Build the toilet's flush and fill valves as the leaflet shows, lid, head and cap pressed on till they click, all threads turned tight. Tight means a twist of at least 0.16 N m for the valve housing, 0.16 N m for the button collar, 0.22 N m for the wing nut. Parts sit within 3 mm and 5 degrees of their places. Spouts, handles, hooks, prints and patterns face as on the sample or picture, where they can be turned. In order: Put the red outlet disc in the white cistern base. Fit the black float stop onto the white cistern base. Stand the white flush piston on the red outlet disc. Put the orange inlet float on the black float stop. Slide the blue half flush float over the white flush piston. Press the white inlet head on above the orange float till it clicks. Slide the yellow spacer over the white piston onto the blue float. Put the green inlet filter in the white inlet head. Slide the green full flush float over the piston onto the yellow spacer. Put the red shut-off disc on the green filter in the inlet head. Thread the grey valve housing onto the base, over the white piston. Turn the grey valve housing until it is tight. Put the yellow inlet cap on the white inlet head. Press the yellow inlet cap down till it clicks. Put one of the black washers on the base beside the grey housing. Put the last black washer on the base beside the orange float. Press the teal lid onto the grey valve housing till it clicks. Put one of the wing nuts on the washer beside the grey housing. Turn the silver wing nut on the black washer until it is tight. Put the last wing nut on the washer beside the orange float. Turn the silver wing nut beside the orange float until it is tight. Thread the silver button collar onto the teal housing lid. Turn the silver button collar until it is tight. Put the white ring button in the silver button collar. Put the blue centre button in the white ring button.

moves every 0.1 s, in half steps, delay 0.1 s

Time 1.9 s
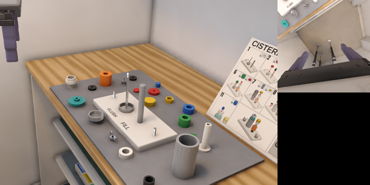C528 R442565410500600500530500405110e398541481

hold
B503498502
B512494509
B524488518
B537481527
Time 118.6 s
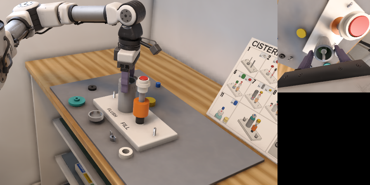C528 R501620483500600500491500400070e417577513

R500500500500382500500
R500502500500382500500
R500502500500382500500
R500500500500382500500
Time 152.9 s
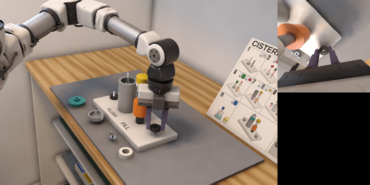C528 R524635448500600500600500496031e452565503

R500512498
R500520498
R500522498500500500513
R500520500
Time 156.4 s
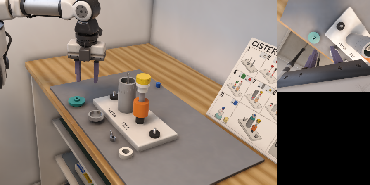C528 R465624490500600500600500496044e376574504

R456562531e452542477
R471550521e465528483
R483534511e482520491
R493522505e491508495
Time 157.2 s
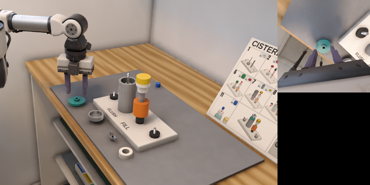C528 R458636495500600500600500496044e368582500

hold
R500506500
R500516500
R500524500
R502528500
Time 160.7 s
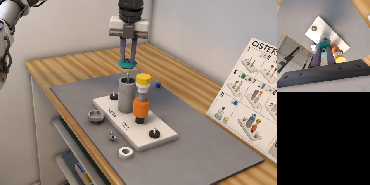C528 R501599483500600500600500497018e416556509

hold
hold
hold
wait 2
R500506500
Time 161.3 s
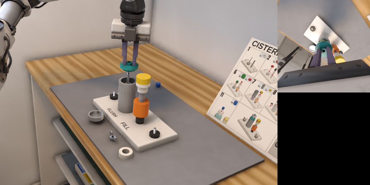C528 R501600483500600500600500497018e416557509

R498514498
R498518498
R500516500
R500512500
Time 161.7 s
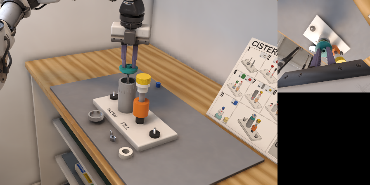C528 R501603483500600500600500496018e416558509

R500510500
hold
hold
hold
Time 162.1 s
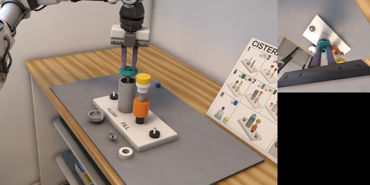C528 R501604483500600500600500497018e416559510

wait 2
R500510500
R500520500
R500528500
R500530500
R500526500
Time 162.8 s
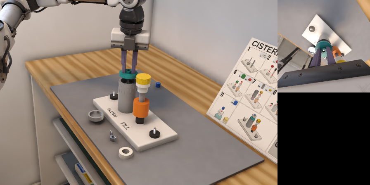C528 R501609483500600500600500496018e416561510

R500518500
R500514500
R500516500
R500520500
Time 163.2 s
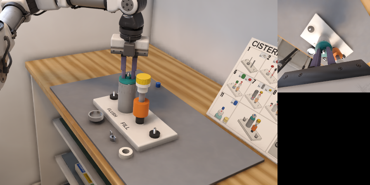C528 R501612483500600500600500497018e416562510

R500524500
R500530500
R502532500
R502534500
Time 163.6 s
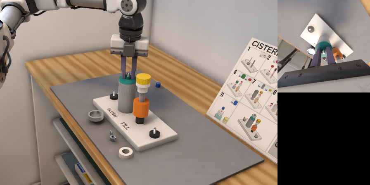C528 R501612483500600500600500497019e416563511

hold
hold
R500520500
R500508500
R500502500
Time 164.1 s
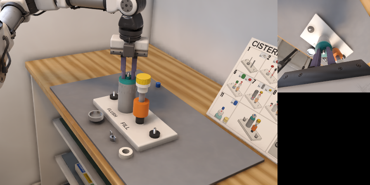C528 R501612483500600500600500496019e416562510

R500498500
R502496500
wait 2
R500496500500500500513
hold
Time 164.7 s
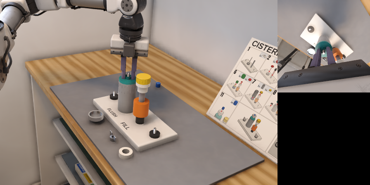C528 R501612483500600500600500496018e415562510

hold
hold
R500496500
R500486502
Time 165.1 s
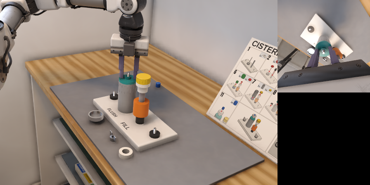C528 R501611483500600500600500496031e416562510

R499478518496500501500
R495478545492498501500
R493492574488496500510
R492510592486496500500
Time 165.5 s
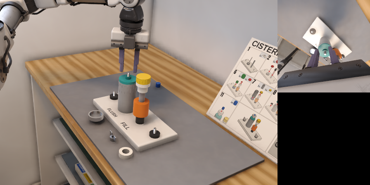C528 R500608491500600495600500498031e413563511

R491526601486496500500
R491532602486496500500
R491540599486496500500
R491544597486496500500
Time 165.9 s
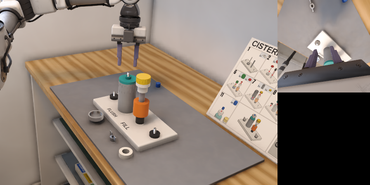C528 R498614511500599484600500500041e410571512

R493548596486498500500
R492552594486498500500
R493556588488496500500
R494560580490496500500
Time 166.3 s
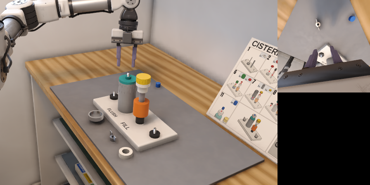C528 R496624530500597474600500503041e413578513

R496558565492498499500
R497552545494498499500
R498538527
R500526512
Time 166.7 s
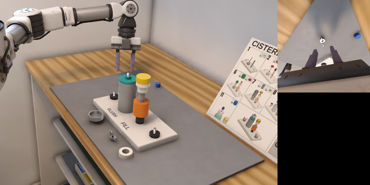C528 R495635540501595469600500504041e417584513

R501514504
R500506500500500500500
R500500500
hold
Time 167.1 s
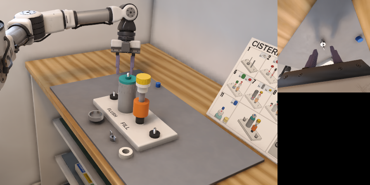C528 R495637541501595469600500504041e417585513

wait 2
R500506500500502500500
R500514502500506500500
R500524502500506500500
R500528502500504500500
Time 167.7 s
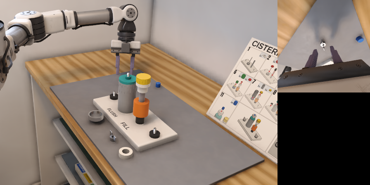C528 R495638541500595469600500501041e418586513

R500524500
R500516500
hold
hold
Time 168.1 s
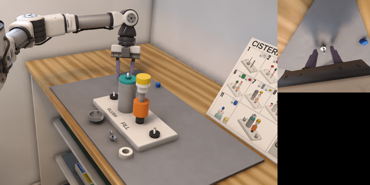C528 R495642541500595469600500501041e418588513

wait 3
R500500500500500500460
R500500500500500500460
R500500500500500500460
hold
